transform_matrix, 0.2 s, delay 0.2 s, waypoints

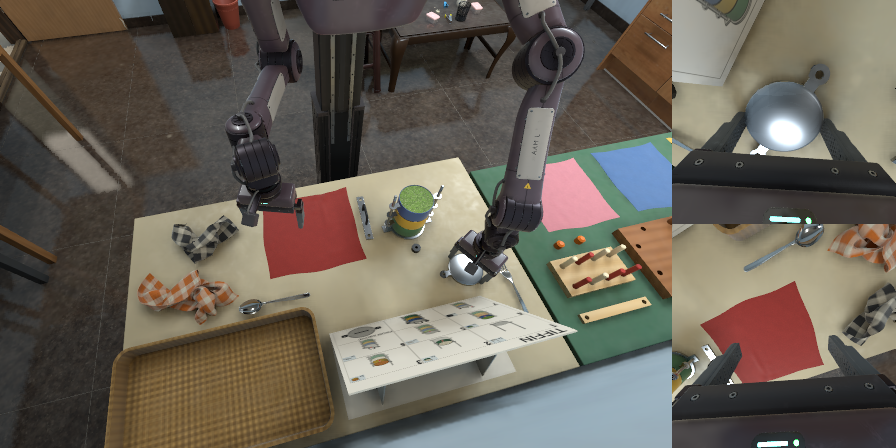R 355 -266 204, 0 0 -100, -32 -95 0, 110. L 512 225 15, 0 0 -100, -87 -49 0, 94. Base. Camera 762 -223 844, -49 13 -86, 24 97 1
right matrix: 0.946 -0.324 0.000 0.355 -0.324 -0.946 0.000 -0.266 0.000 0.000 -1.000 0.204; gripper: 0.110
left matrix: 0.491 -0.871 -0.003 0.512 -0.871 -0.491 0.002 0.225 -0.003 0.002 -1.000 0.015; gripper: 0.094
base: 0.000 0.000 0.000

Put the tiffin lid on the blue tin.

right matrix: 0.946 -0.324 0.001 0.355 -0.324 -0.946 0.000 -0.266 0.001 0.000 -1.000 0.203
left matrix: 0.496 -0.868 -0.001 0.511 -0.868 -0.496 -0.003 0.225 0.002 0.002 -1.000 0.030; gripper: 0.084
